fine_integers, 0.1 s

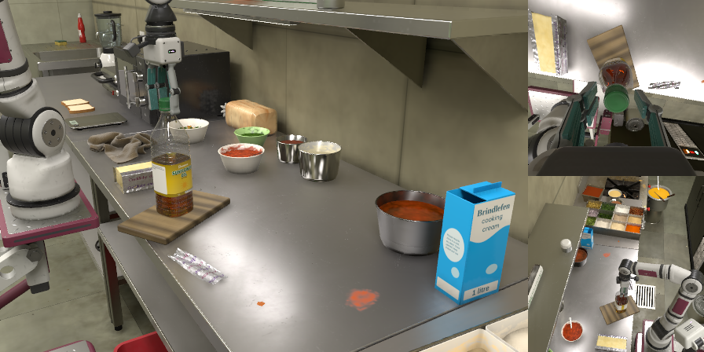R 578 -185 283, 0 0 -100, 18 -98 0, 60. Camera 205 -1295 545, 46 81 -36, 87 -49 -1
57796,-18548,28268,-31279,-2770,-29,6021

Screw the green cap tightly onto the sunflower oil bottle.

57814,-18577,28276,-31278,-2748,-29,6018
